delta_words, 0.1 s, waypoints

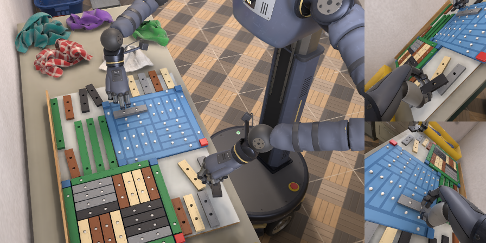R -201 1004 1019, -2 99 11, 17 11 -98, 10, tips 16 38 121, 23 64 124, 6 63 123, -10 40 64, -21 39 58. L 95 996 688, -3 100 0, 100 3 7, 23, tips 15 -27 124, 24 -65 125, 6 -65 124, -10 -42 56, -22 -41 51. Base. Camera 1810, 0 74 68, 100 0 0

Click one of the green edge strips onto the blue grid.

R left 14 up 4 near 17 tipnear 1 cw 9 open 19t498486503i500506501m500506503r500500503l500500502 L left 15 away 29 cw 9 close 14t502479493i498510497m500507497r500498499l500500500 B500500500
